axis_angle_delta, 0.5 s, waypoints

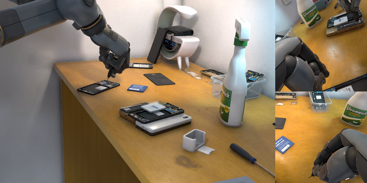R 508 -221 118, 13 42 -90, 80 -58 -15, 0, tips 20 39 123, 24 52 123, 6 56 125, -14 43 56. L 589 -94 54, -12 -20 -97, -46 88 -13, 0, tips 24 -44 81, 24 -47 124, 6 -44 75, -13 -40 67. Base. Camera 20 -1060 377, 54 78 -32, 83 -56 4

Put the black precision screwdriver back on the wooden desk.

right position: 0.0 -0.1 -0.1; thumb: -0.1 1.0 -0.3; index: 0.0 -0.2 -0.1; middle: 0.0 -0.8 -0.4; ring: 0.0 0.0 0.0
left position: 0.0 -0.1 0.0; thumb: -0.1 0.1 1.5; index: 0.1 -1.7 0.4; middle: 0.0 0.0 0.1; ring: 0.0 0.0 0.0
base: 0.0 0.0 0.0
